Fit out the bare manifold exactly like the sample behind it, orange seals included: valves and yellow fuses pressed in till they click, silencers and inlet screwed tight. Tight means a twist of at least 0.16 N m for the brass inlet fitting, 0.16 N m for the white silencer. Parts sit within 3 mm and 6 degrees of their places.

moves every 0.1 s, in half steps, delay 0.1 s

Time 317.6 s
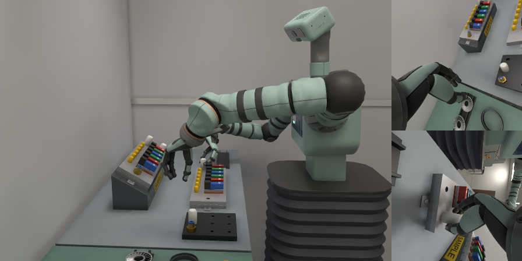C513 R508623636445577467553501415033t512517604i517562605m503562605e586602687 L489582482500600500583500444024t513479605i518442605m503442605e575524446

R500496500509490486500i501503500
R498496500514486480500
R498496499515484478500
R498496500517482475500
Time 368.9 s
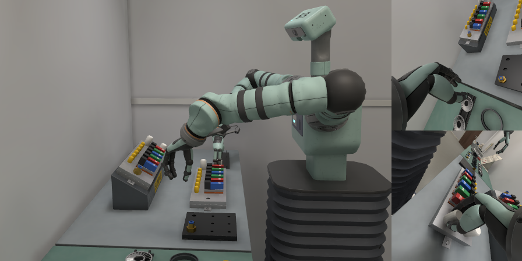C513 R523624635501600501468501405019t514524604i519556606m503554605e569540703 L489582482500600500583500444024t513479605i518442605m503442605e575524446

R506498499500564500500i498486496e535538516 Le498504500
R506498501502576501500e539566517
R504496501503590503500
R504496501501600504500
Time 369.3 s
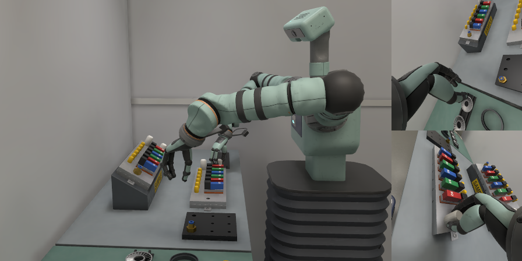C513 R524624635502600500418502442019t512524604i518556606m503554605e577550706 L489582482500600500583500444024t513479605i518442605m503442605e575524446

R502496501501606504500
R502496501502606501500
R502496501502600501500
R502494500503564503500
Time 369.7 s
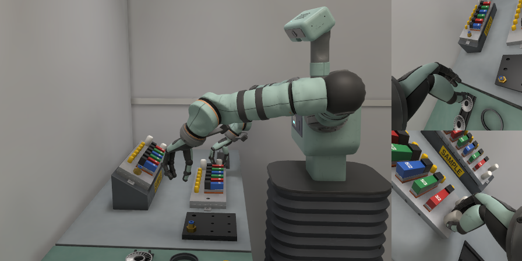C513 R524624635502600498402502518019t514524604i518556606m503554605e568566700 L489582482500600500583500444024t513479605i518442605m503442605e575524446

hold
hold
R504494501502500501500i500488496
hold
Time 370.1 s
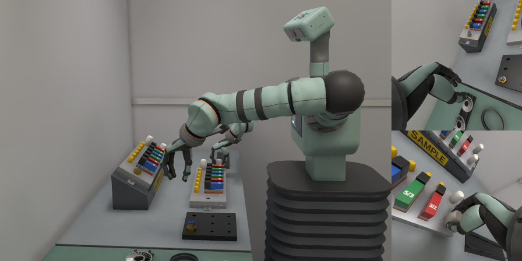C513 R524624635500600499407500536019t513523604i517555606m503554605e566569698 L489582482500600500583500444024t513479605i518442605m503442605e575524446

hold
Rt501511497i499491497m501497499
R502496501t500504499i499497499m500499500
Rt500499500i500501500m500501500
R502498501500492500500t500499500i500501500
R502498501500456498500t500498500i500501500m500502500
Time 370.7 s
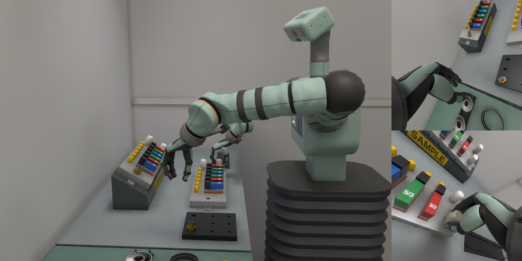C513 R524624635500600500407500536022t513522604i518557606m503555605e566569698 L489582482500600500583500444024t513479605i518442605m503442605e575524446

R502498501500416498500t500498500i500502500m500503500
R502498501500396500500t500495500i500506500m500506500e554420538
R505498503498394500500
R503496503498400500500t500498500i500503500
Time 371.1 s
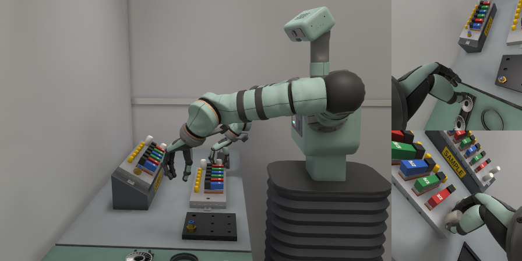C513 R524624635501600501401501484027t513519604i518560606m503558605e574558704 L489582482500600500583500444024t513479605i518442605m503442605e575524446

R500496502496406501500e500436502
R498496500496414499500i500499499
R499494502498424500500
R499496502498430500500
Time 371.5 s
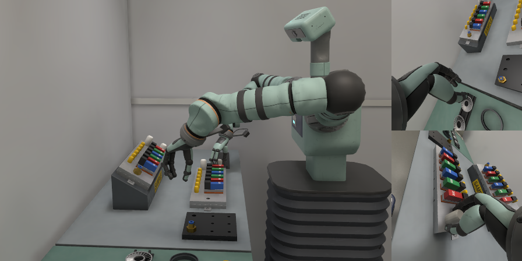C513 R524624635501600501436501423032t513517604i518562606m503561605e575545705 L489582482500600500583500444024t513479605i518442605m503442605e575525446

R499498502500422500500e478518493
R500496500500406500500
R501496498498396499500
R501496498498394499500
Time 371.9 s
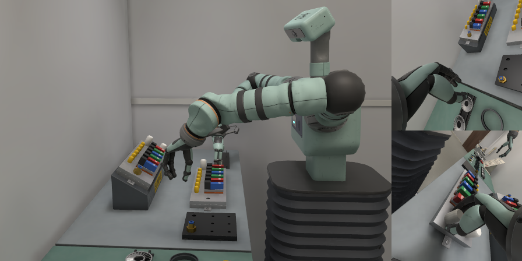C513 R524624635500600501492501400032t513517604i518562605m503561605e569546703 L489582482500600500583500444024t513479605i518442605m503442605e575524446

R501496498500394498500
R500498498502394500500
R500498500502394500500e427512445
R502498500502394500500
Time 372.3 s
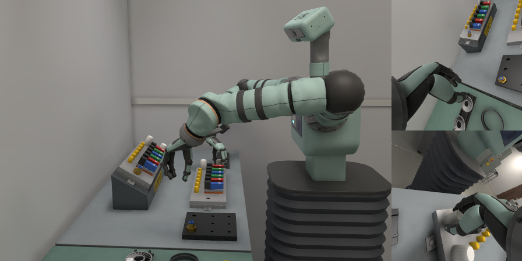C513 R523624635500600499573500432032t513517604i518562605m503561605e552553693 L489582482500600500583500444024t513479605i518442605m503442605e575524446

R502496500502392500500
R502498501502392501500
R500498502502394501500e450486446
R500498502502394501500
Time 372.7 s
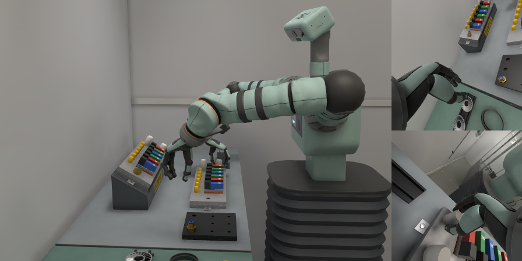C513 R523624635500600498600500506032t513517604i518562605m503561605e541553681 L489582482500600500583500444024t513479605i518442605m503442605e575524446

R502498501502394501500
R502498501503394503500
R502498501503394503500
R500496502502394501500
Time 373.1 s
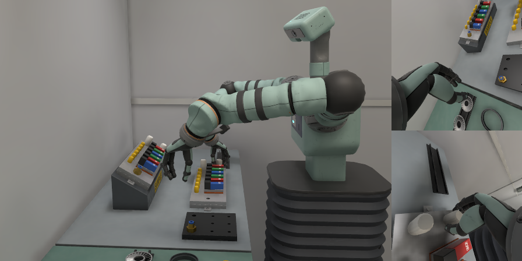C513 R524624634501600499565500576032t513517604i518562605m503561605e537553676 L489582482500600500583500444024t513479605i518442605m503442605e575524446

R500498502500394502500
R502498501500396502500i500501500m500499500
R502498501500424502500t499504500i500496500m500495500e514514517
R502498501500468502500
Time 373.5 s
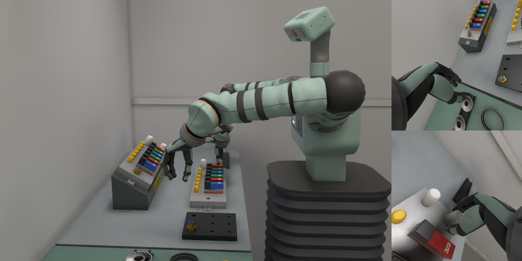C513 R523624634501600500499500600032t513517604i518562605m503561605e539556678 L489582482500600500583500444024t513479605i518442605m503442605e575524446

Rt500504500m500495500
R502498501500500500500t500504501i500497501m500496500
Ri500497501
R502498501500502500500t500499500i500496500m500499500
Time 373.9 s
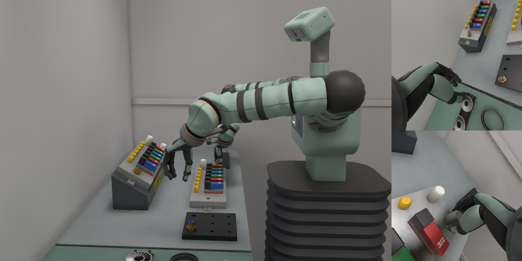C513 R523624634500600500485500599023t513522605i518558606m503555606e539556679 L489582482500600500583500444024t513479605i518442605m503442605e575524446

R502498501500530500500t501509497i499495498m501496498
R502498501500572500500t502522492i499487496m501492497
R500498502500598500500t502521493i499489496
R500496502500604500500t502519494m500494498e491484490
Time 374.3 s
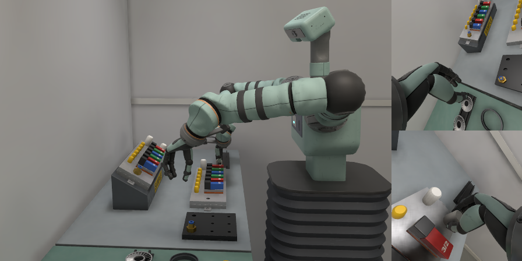C513 R524624635500600500511500599020t512523604i518556605m504554605e537553676 L489582482500600500583500444024t513479605i518442605m503442605e575524446

R500496502500606500500t503520493i499489496m500493497
R503496503498606500500t504521493i499488496
R503496503498606500500
R502496501500604500500
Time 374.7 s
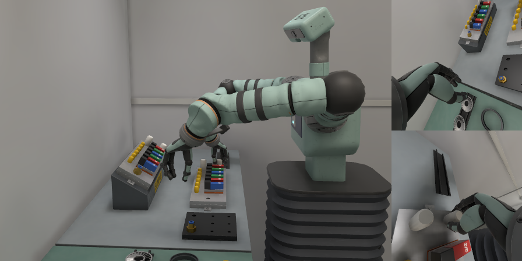C513 R523624635500600500579500561019t512524604i518556605m503554605e537550676 L489582482500600500583500444024t513479605i518442605m503442605e575525446

R502496501500604500500
R503496503500606500500t503519494i499489497
R503496503500606500500
R503496503498604500500
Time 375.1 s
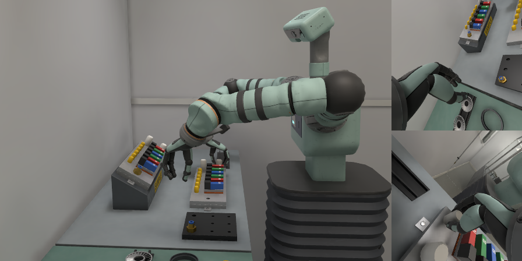C513 R523624635501600501597500475019t512524604i518556605m503554605e546550687 L489582482500600500583500444024t513479605i518442605m503442605e575525446

R503496503499604502500t503517494i499490497m500494498
R503496503500606502500t503516495m500495498e566484552
R503496503500606500500i499490497
R503496503498606500500t502515495
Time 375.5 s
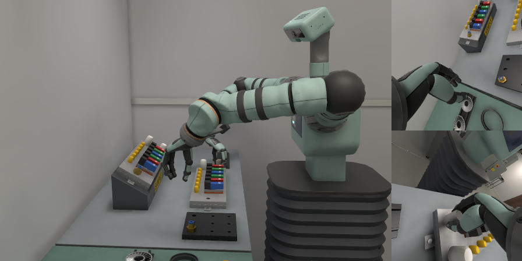C513 R523624635500600501558501419019t513524604i518556605m503554605e556549695 L489582482500600500583500444024t513479605i518442605m503442605e575525446

R503496503499604502500
R503498503500604502500t502516495m501494498e551460525
R503496503500594502500t502517494i500488496
R504496501499578502500t502518494i500486496m501493498
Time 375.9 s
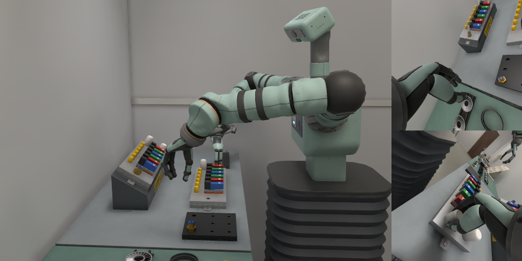C513 R523624635501600501482501402019t513524604i518557605m503554605e568543703 L489582482500600500583500444024t513479605i518442605m503442605e575525446

R506496499498566500500t501519493m500492497e528510512 Le498498500
R506496499500566500500e541552517
R506498501500580502500t503519494i498488496
R504496501501594504500t504518494m501493497
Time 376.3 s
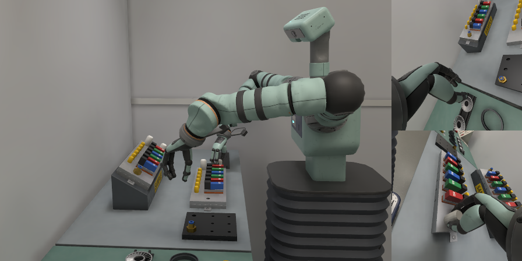C513 R524624635502600500427502432018t511525604i519556605m503554605e576548706 L488582482500600500583500444024t513479605i518442605m503442605e575525446

R502496500503602503500t504516495
R502496500502606501500t503515495i499488497m501494498
R502496500500606502500t502515495
R502494500503594503500i500489497
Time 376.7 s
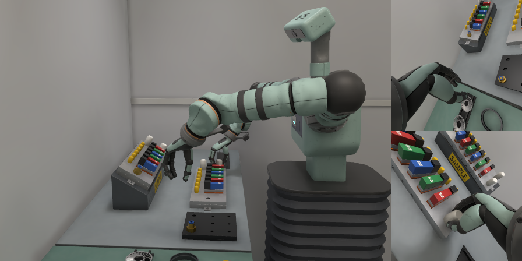C513 R524624635502600499400502503019t513524604i518557605m503554605e570563702 L489582482500600500583500444024t513479605i518442605m503442605e575525446

R502494500503556503500
Rt501515495
Ri499490497
Rt502513496i499492497m500496498
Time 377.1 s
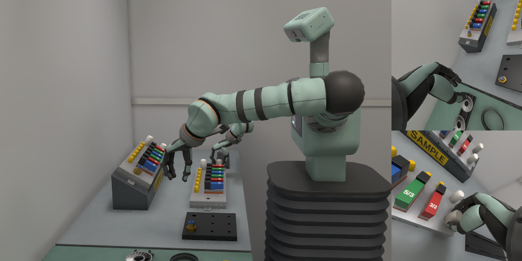C513 R524624635500600499407500537019t512524604i519556605m503554605e566569698 L489582482500600500583500444024t513479605i518442605m503442605e575525446

Rt501507498i499496499m500497499
Rt500502500i500499500m500499500
Rt500499500i500501500m500501500
R502496501t500499500m500501500
R502498501500490500500t500499500i500502500m500502500
